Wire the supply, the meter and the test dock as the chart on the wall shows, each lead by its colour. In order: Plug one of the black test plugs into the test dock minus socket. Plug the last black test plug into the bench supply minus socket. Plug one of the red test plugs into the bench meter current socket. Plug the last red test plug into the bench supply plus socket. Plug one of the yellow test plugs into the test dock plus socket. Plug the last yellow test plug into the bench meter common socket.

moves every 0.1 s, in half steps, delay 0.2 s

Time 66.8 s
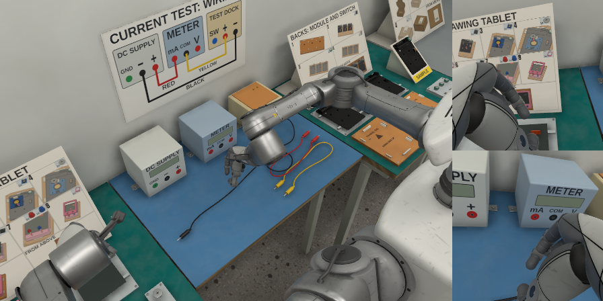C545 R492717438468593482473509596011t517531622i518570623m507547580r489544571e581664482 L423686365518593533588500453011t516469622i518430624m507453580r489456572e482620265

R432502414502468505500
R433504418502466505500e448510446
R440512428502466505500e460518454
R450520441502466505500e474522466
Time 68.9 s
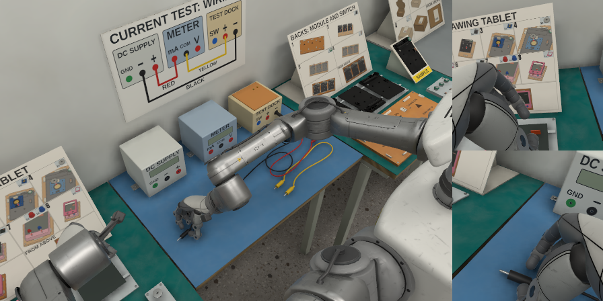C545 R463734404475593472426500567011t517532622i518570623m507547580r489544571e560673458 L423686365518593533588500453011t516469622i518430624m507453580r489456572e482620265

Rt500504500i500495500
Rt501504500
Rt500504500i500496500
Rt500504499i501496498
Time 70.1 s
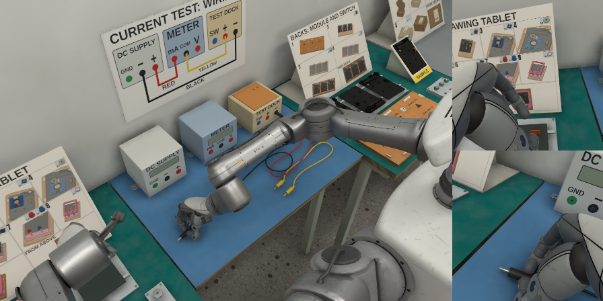C545 R463735404475593472426500567000t518539622i519560623m507548575r489544567e560673458 L423686365518593533588500452011t516469622i518430624m507453580r489456572e482620265

R503472501491526491500t501512495m500500497r500501497
R501474506489530490500t501515494i502486493m500500497r500501497
R499476513489534490500t501514495m500500497
R500476520489536490500t502517493i503483491m500501497r500501498
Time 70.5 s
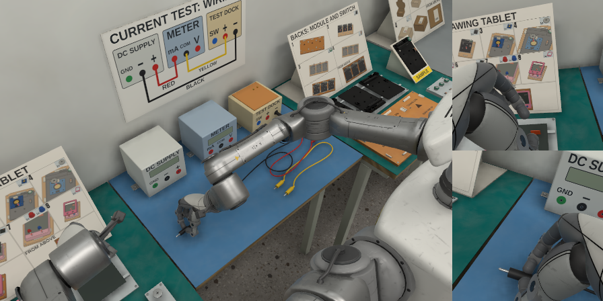C545 R463730404475592471436507577000t518539622i520561623m507548572r489545563e558671456 L423686365518593533588500452011t516469622i518430624m507453580r489456572e482620265

R500476529487536490500t502520491i504481489r500501499e493500488
R497476534486534493500t503523489i505479486
R499476538486534493500t503526487i505477484
R499476538487534495500t503525488i505478485
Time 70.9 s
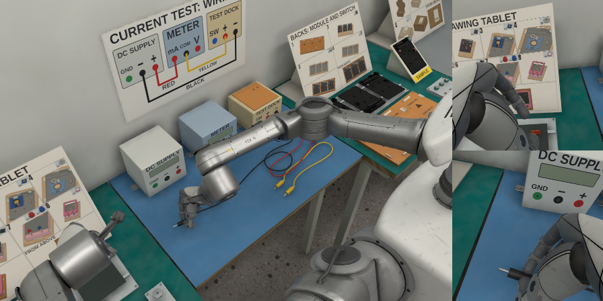C545 R463725408474592469458518589000t518539622i519560623m507548568r489546560e556669454 L423686365518593533588500452011t516469622i518430624m507453580r489456572e482620265

R499478538485536496500t503525488i505477485
R499484538483536496500t503528486i506475483
R498490540484536498500t503528486
R498496540485534500500t503528486
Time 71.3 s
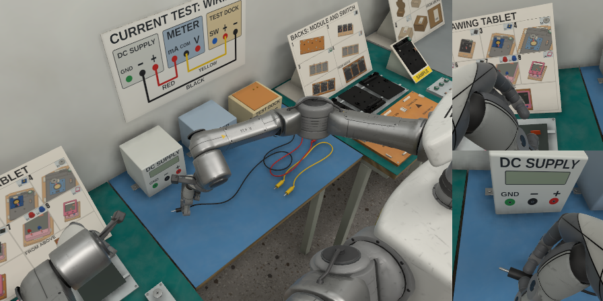C545 R462721416470589466482530594000t518540622i519560623m507549568r489546560e556668454 L423686365518593533588500452011t516469622i518430624m507453580r489456572e482620265

R498500540485534500500t503527486
R498502540486534502500t503527485
R500504539486536504500t503527485
R500504535485536505500t503527486
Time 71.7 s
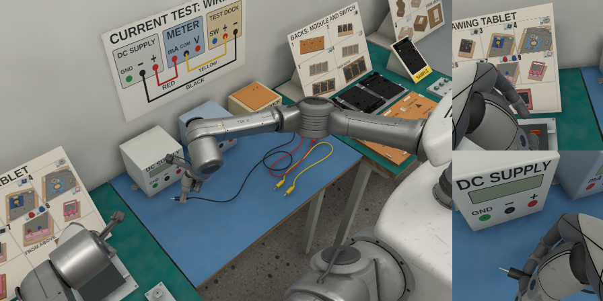C545 R460720425461585464510542590000t518540622i519560623m507549568r489546560e557670455 L423686365518593533588500452011t516469622i518430624m507453580r489456572e482620264

R498506529485536505500t503527486
R494508522485534506500t503527486e500522491
R494510516486534508500t503527486
R495512513487536510500t503527486
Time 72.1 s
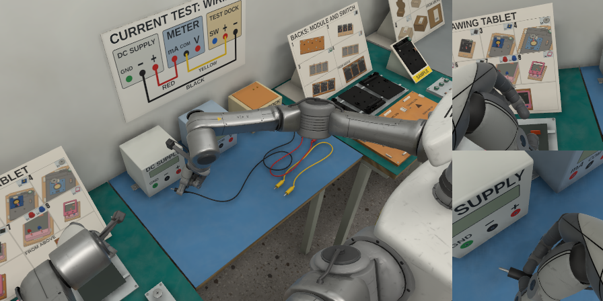C545 R459721432451580466528551581000t518540622i519560623m507549568r489546560e558671456 L423686365518593533588500452011t516469622i518430624m507453580r489456572e482620264

R494512511488536512500t503527486
R493510510488534512500t503527486
R494510511490534511500t502525487i505476484
R496510511491532510500t502520491i504481489m500500499r500501499
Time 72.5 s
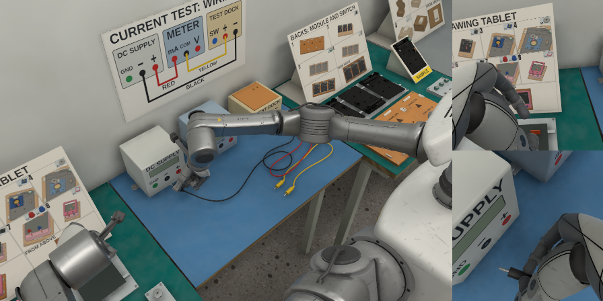C545 R456724435438574473543561566000t518540622i519560623m507549568r489546560e558676455 L423686365518593533588500453011t516469622i518430624m507453580r489456572e482620264

R497508508491526510500t501515494i503486492m500501498
R498504505494518507500t501512495i502488494m500500499
R500502504495512504500t501512495
Rt501513495m500500501
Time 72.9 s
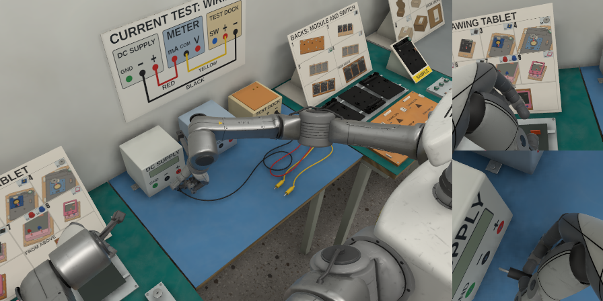C545 R454726438428567483552569551000t518540622i520560623m507549567r489547560e559679454 L423686365518593533588500452011t516469622i518430624m507453580r489456572e482620264

Rt501513495r500500501
Rt501513495
Rt501513495
Rt501513495
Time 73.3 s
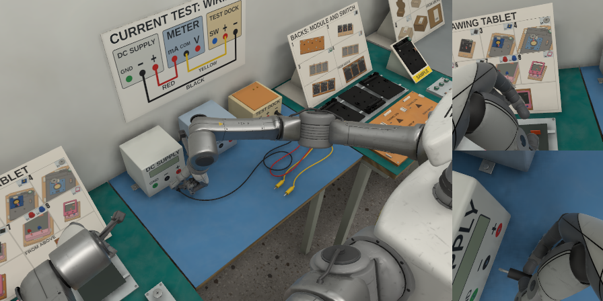C545 R454726438426565485553571546000t518540622i519560624m507549567r489547560e559680454 L423686365518593533588500452011t516469622i518430624m507453580r489456572e482620264

R501498502500502500500t501513494
R498498505497504499500t501513494
R493496510496504495500t501513494
R492496512496504495500t501513495
R493498510497504497500t501513495
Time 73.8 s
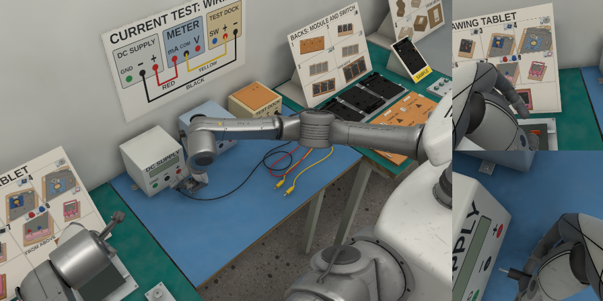C545 R453727439426566486554571545000t518539622i519560624m507549567r489547560e559679453 L423686365518593533588500452011t516469622i518430624m507453580r489456572e482620264

R495498509t501513495
R495496509t501513495
R496496511t501513495
R499498507t501513495
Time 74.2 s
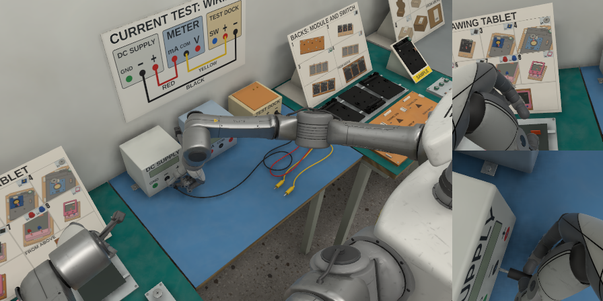C545 R451727441427567486557570542000t518539622i519560623m507549567r489547560e556677451 L423686365518593533588500453011t516469622i518430624m507453580r489456572e482620264

R500498504t501513495e494486496
R500498504t501516493i503485492
Rt502519491i504483490
Rt502522490i504480488
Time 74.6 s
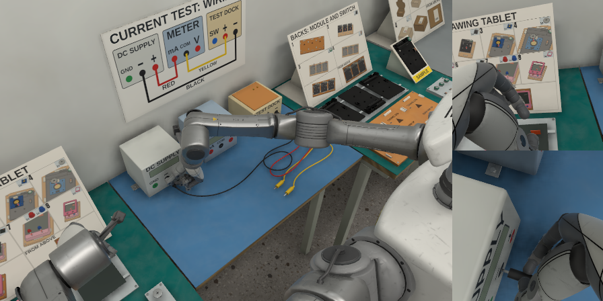C545 R450726442427567486557570542000t518539622i519560623m507549567r489547560e556676451 L423686365518593533588500453011t516469622i518430624m507453580r489456572e482620264

Rt502525488i505478486
R502498504t503528485i506475483
R499498507t503528485
R496498511t503529484i506474482e490484491
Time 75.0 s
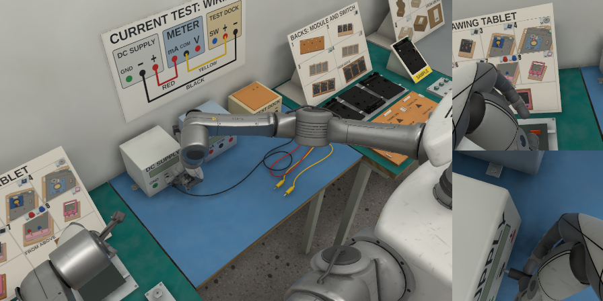C545 R450726443427567486557571542000t518540622i519560623m507549567r489547560e556675451 L423686365518593533588500453011t516469622i518430624m507453580r489456572e482620265

R493500514t503529485e489480490
R493498514t503529485e488484488
R492498517t503529485e487484486
R491498519t503529485e487484486
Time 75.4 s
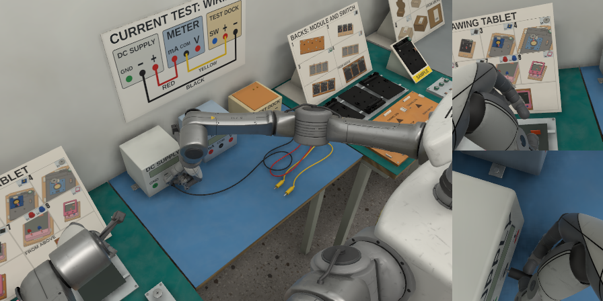C545 R449727443427567486557571542000t518540622i519560623m507549567r489547560e554672450 L423685365518593533588500453011t516469622i518430624m507453580r489456572e482620265

Rt503529485e491488489
Rt503528485
Rt503528485
Rt503528485
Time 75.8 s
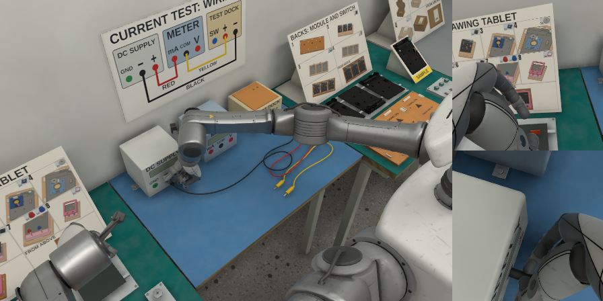C545 R448726445427567485557571542000t518540622i519560623m507549567r489547560e554671450 L423685365518593533588500453011t516469622i518430624m507453580r489456572e482620265

Rt503528485
R502498505t503528485
R508498499t503528485
R507498497t503529485
R507498497t502522490i504479487
